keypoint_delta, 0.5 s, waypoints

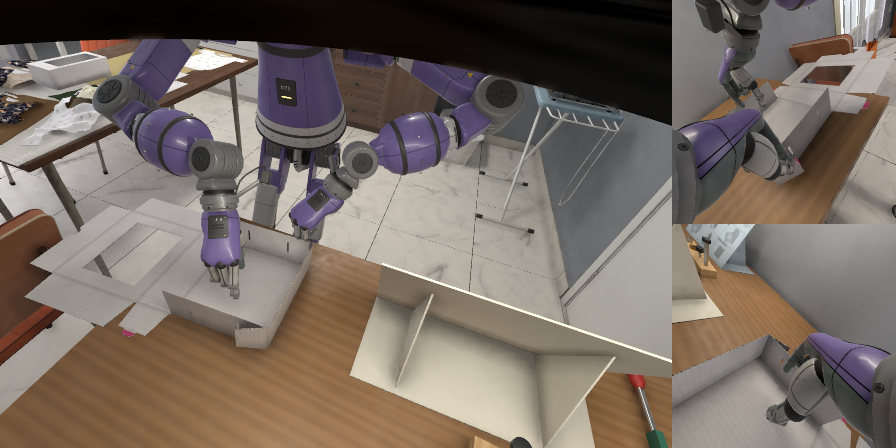R -137 513 410, 9 100 0, 9 0 -100, 37, tips 15 11 124, 15 82 125, 6 43 75, -10 40 66. L -28 533 562, -12 98 13, 74 0 68, 0, tips 15 -39 125, 17 -50 125, 6 -44 63, -10 -43 56. Base. Camera 607, 6 66 75, 100 -10 0

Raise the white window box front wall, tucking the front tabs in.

R533490440487500483461500517t500514499i501486499m500500499r500500500 L500502500500500500500500500t504486495i501506497m500500500r500500500 B500500500
